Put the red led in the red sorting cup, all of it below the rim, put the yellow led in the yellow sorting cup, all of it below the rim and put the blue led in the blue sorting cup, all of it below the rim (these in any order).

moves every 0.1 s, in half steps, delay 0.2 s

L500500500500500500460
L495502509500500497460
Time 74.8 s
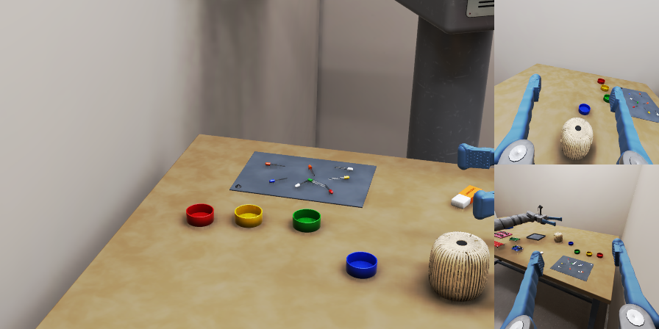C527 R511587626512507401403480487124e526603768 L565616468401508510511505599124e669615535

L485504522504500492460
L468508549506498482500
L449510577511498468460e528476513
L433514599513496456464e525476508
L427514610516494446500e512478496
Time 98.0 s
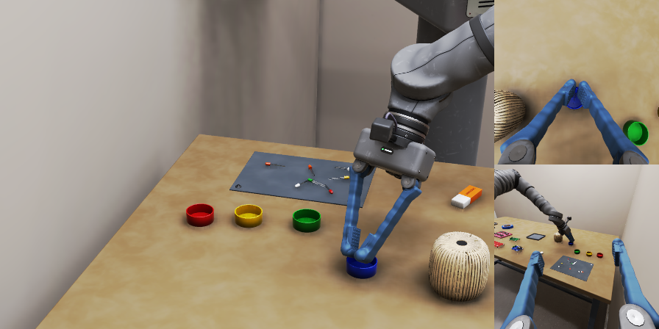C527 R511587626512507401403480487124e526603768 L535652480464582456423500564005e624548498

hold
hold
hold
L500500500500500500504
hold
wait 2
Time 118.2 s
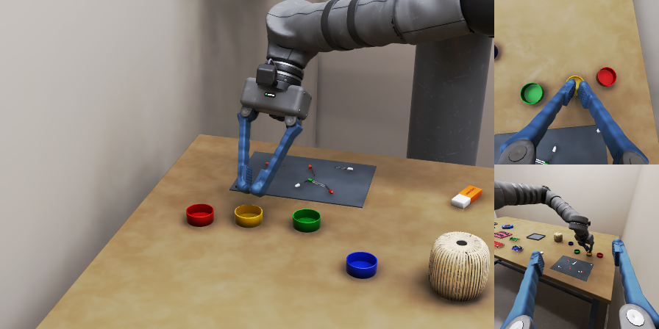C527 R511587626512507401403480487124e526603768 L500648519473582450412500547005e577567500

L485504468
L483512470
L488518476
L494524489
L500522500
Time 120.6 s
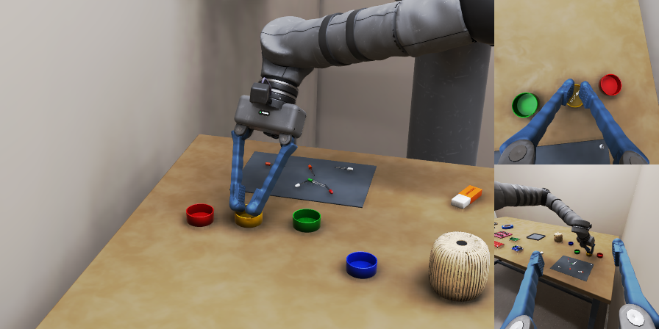C527 R511587626512507401403480487124e526603768 L497653514473582450412500547010e578570500

L539448530518482501500
L569444547537466501500
L590454564551450500500
L602472570560442498500
L607494573562436494500
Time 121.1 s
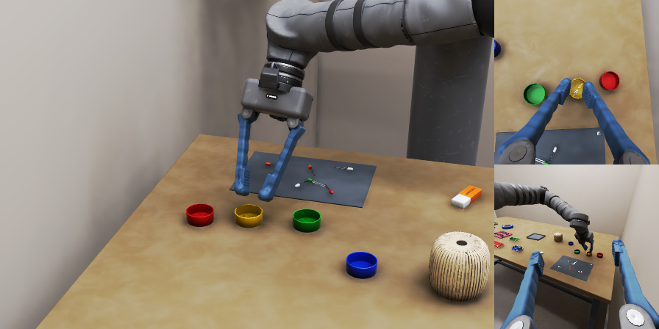C527 R511587626512507401403480487124e526603768 L502647518476586454408496540022e582568499

L608512575560434488500
L603530571554436485500e564512490
L592544564547444483500
L570546549533460487500
L546542532521476491500
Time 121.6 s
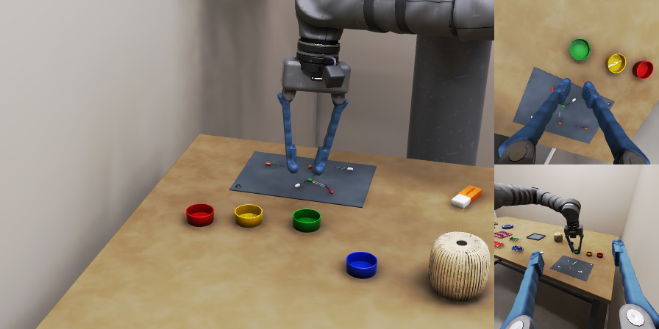C527 R511587626512507401403480487124e526603768 L523645532492599485400491495022e597569495

L524526517
L511514507
L502504503502498499500
hold
hold
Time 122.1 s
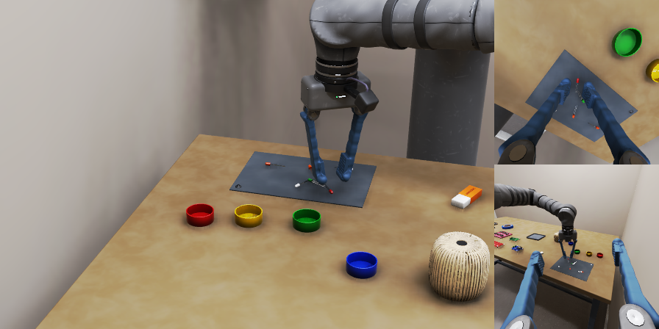C527 R511587626512507401403480487124e526603768 L533652539500600500403500477022e602571495

hold
L502508493500500500491
L503516488
L503524485
L503528490
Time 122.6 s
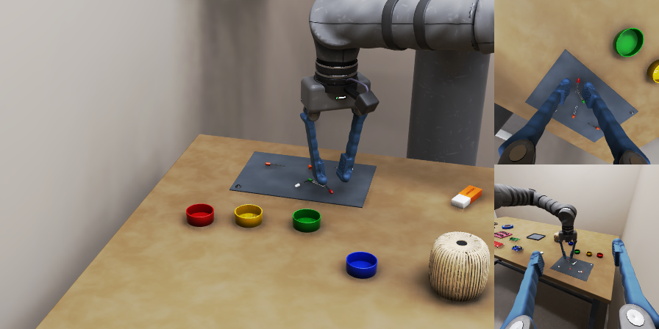C527 R511587626512507401403480487124e526603768 L533653539500600500403500476022e602572495

L501528494
L500524497
L500516500
hold
L500506500500500500494
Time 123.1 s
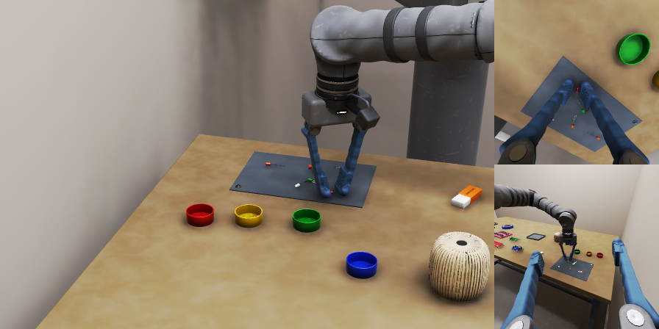C527 R511587626512507401403480487124e526603768 L533658537500600500403500476013e603573495

L500506500500500500494
L500506500500500500494
L501504502500500500493
hold
hold
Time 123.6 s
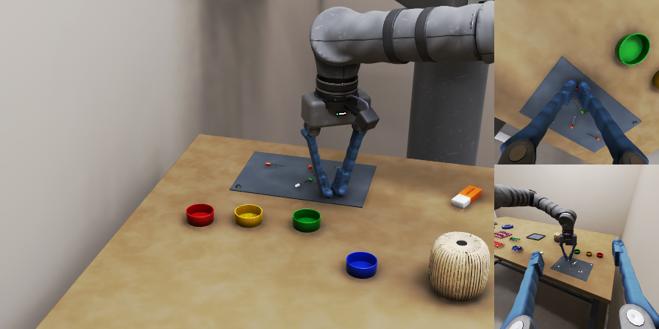C527 R511587626512507401403480487124e526603768 L533658537500600500403500476004e602573495

L501504502
hold
hold
L501500502500500500510
L501496502500500500507
L501492502
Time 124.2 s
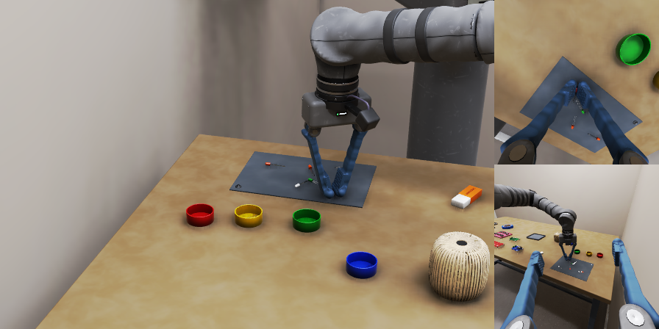C527 R511587626512507401403480487124e526603768 L533658537500600500403500476002e602573495

L503490500
hold
hold
L500498500
hold
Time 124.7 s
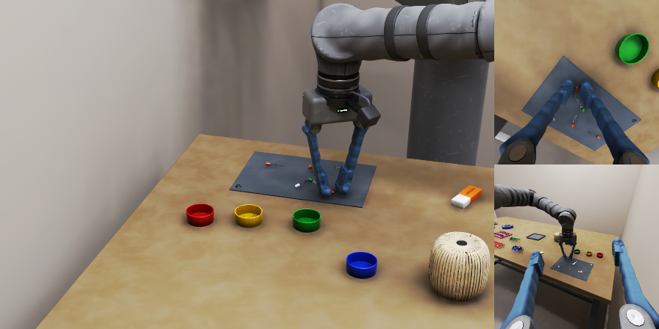C527 R511587626512507401403480487124e526603768 L533657537500600500403500476013e603573495

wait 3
L501502502500504500500
L503506500500508500500
L503510500
L503512500
L500510500
hold
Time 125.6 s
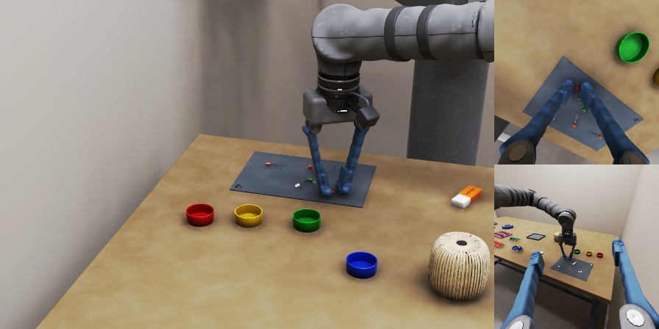C527 R511587626512507401403480487124e526603768 L533657537500600500402500479013e603573495

L500506500500500500494
L500506500500500500494
L500506500500500500494
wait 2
L498504501500500500495
hold
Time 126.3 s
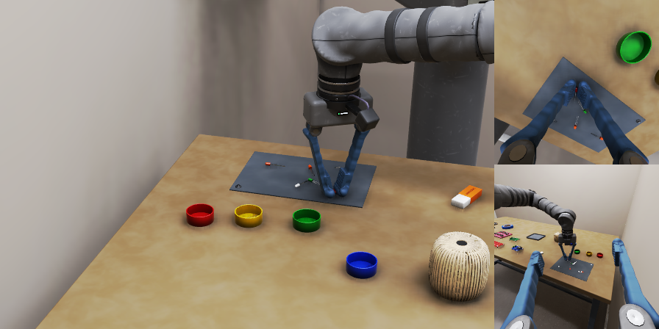C527 R511587626512507401403480487124e526603768 L534658537500600500402500479004e603573495

hold
L500508500
hold
hold
L500504500500500500510
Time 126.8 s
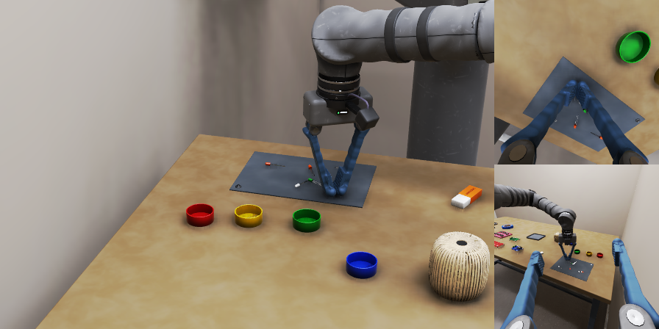C527 R511587626512507401403480487124e526603768 L533658537500600500402500479000e603573495

L500500500500500500507
L500496500
L500492500
hold
hold
hold
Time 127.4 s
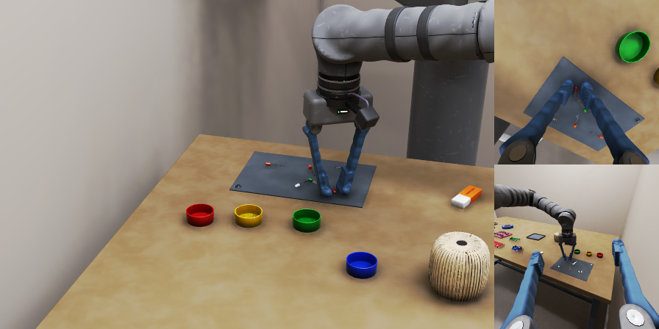C527 R511587626512507401403480487124e526603768 L534657537500600500402500480013e603573495

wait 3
L503502500
L507506502
L507510502
L504512502
L500510500
hold
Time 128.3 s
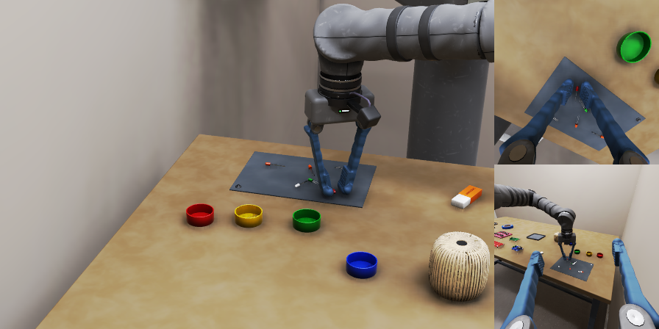C527 R511587626512507401403480487124e526603768 L534657537500600500402500479013e604573495

L500506500500500500494
L500506500500500500494
L500506500500500500494
hold
L499504498500500500495
hold
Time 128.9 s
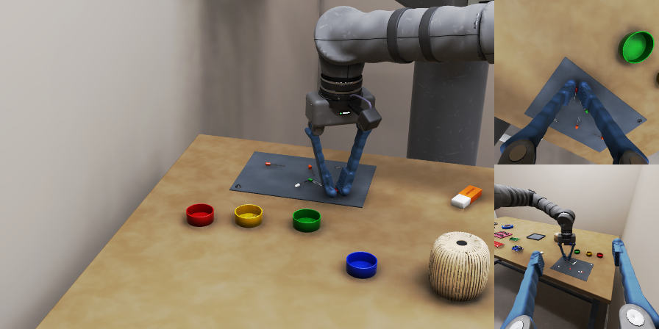C527 R511587626512507401403480487124e526603768 L535658537500600500402500479004e604573495

hold
hold
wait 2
L497500500500500500510
L497496500500500500507
L497492500
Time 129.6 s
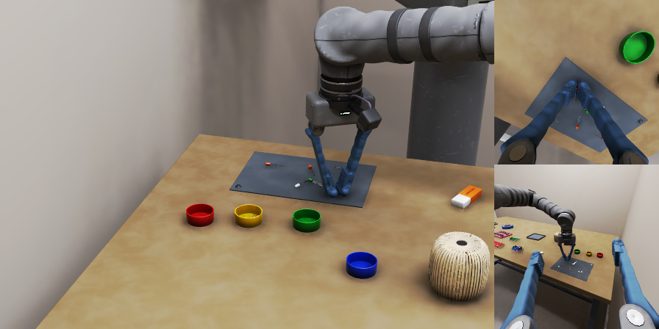C527 R511587626512507401403480487124e526603768 L535658537500600500402500480002e604573495

L500490500
hold
L500494500
hold
hold
